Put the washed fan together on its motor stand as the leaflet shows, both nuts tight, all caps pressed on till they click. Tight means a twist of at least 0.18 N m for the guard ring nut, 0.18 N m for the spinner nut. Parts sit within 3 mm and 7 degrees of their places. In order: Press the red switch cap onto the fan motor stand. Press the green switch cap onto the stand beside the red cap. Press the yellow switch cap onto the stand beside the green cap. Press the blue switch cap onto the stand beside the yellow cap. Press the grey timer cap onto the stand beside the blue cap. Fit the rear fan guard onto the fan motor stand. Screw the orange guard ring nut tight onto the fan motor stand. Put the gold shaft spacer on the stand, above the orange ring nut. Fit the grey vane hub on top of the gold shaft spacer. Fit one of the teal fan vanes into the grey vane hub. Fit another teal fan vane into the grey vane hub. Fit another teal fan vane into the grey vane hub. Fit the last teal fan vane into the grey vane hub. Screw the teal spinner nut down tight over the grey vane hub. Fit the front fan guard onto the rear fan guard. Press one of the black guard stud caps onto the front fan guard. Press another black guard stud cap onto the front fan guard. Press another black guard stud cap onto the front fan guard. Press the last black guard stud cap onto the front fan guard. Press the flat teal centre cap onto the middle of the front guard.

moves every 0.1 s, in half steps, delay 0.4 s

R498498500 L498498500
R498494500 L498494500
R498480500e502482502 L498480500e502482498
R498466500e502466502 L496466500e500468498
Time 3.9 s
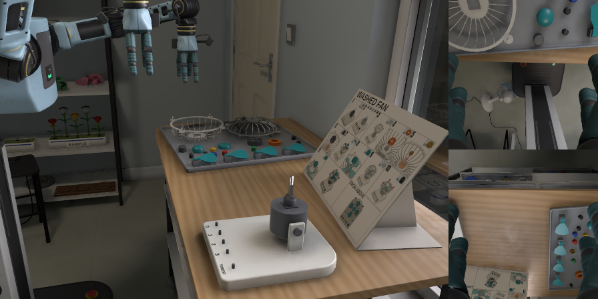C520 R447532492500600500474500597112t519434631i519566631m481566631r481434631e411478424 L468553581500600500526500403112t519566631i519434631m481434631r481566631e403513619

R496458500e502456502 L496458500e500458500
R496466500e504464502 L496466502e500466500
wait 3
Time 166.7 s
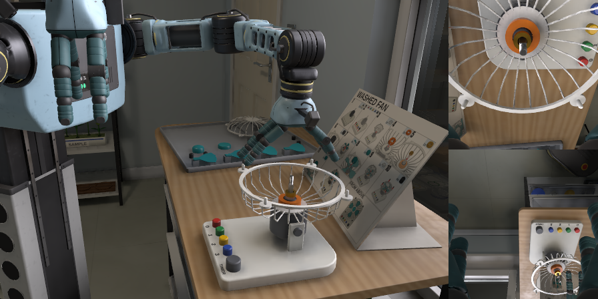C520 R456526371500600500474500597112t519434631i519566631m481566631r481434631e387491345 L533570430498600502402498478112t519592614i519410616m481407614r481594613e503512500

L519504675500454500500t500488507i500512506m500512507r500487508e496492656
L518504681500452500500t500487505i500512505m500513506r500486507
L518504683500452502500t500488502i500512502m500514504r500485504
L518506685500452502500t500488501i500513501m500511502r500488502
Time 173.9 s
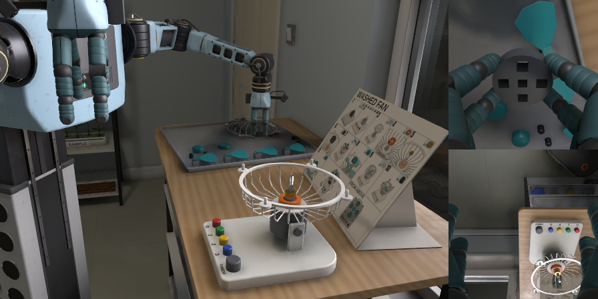C520 R456526371500600500474500597112t519434631i519566631m481566631r481434631e387491345 L530593561500600501489501401036t519525630i519473631m481473631r481526631e458520584

L503440331498544500500
L503444331500544500500
L501448331500546500500
L501454329500546502500
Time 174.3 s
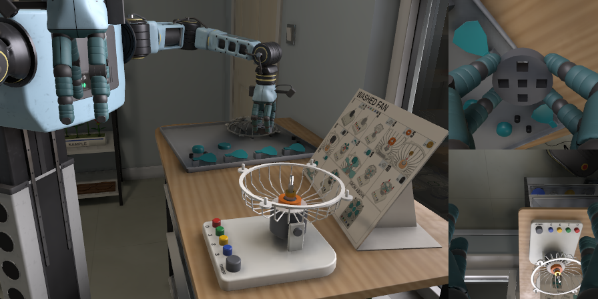C520 R456526371500600500474500597112t519434631i519566631m481566631r481434631e387491345 L530583536500600501466501406036t519525630i519473631m481473631r481526631e467519580

L501460327500546502500e597472391
L501468325500546502500e593470377
L502472323498546500500
L502478323498546500500
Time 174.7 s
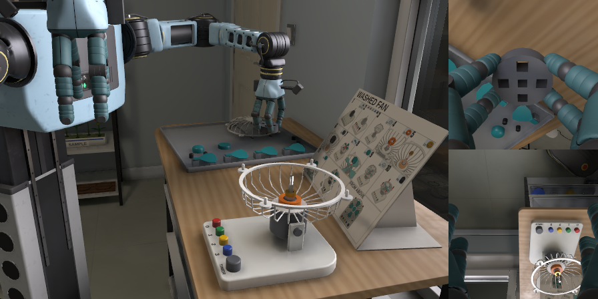C520 R456526371500600500474500597112t519434631i519566631m481566631r481434631e387491345 L531575511500600501446501416036t519525630i519473631m481473631r481526631e481516571

L502482323498546498500
L502486323498546500500
L502488321498546500500
L502490321498546500500
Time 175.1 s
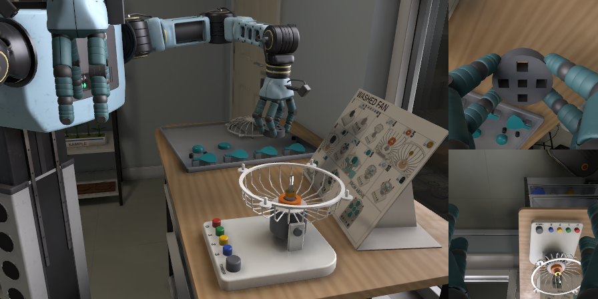C520 R456526371500600500474500597112t519434631i519566631m481566631r481434631e387491345 L532570484499600502427501432036t519525630i519473631m481473631r481526631e496511554

L504490323498546498500
L502494335498544498500
L501498353498540498500i501543476m501543476r501458477
L499508389496530498500
